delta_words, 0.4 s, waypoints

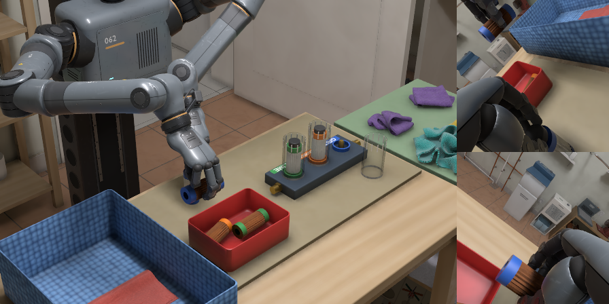R -61 940 1329, 0 100 0, 65 0 -76, 30, tips 16 24 123, 26 70 125, 6 70 124, -13 42 57. L -101 1037 1562, -1 100 -3, -34 2 94, 19, tips 17 -28 123, 25 -64 125, 6 -64 124, -14 -43 56. Base. Camera 1990, 0 54 84, 100 1 0

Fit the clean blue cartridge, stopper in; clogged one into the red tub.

R down 1 near 2 tipaway 0 close 15t506542481i498476492m500478491r500499500 L down 17 tipaway 0 close 15t507458479i498524490m500522489r500500500 B500500500
